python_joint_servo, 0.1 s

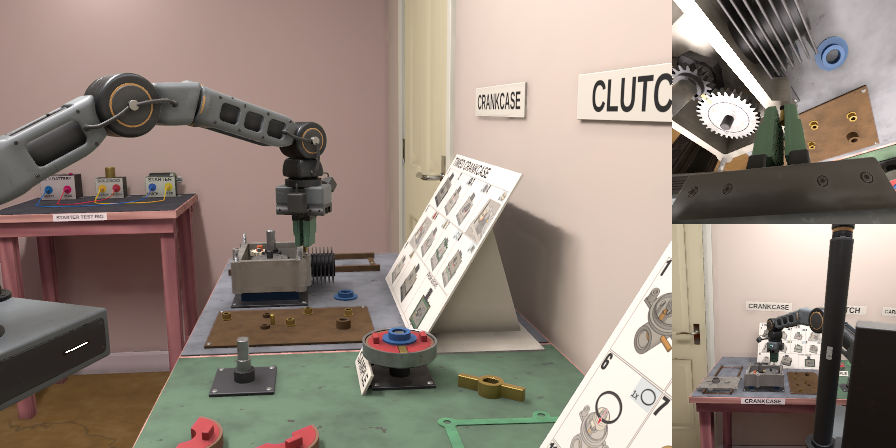R joints -58 55 53 0 72 -36, 384 515 112, 0 0 -100, 100 8 0, 6. Torso joints 507. Base. Camera 886 -582 354, -36 91 -17, 93 37 -2
arm.servo_j([-1.010, 0.955, 0.923, -0.003, 1.262, -0.636])
arm.gripper.move(0.006)
torso.move(0.507)
base.move(0.000, 0.000, 0.000)

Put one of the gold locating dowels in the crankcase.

arm.servo_j([-1.010, 0.961, 0.935, -0.003, 1.245, -0.635])
arm.gripper.move(0.000)
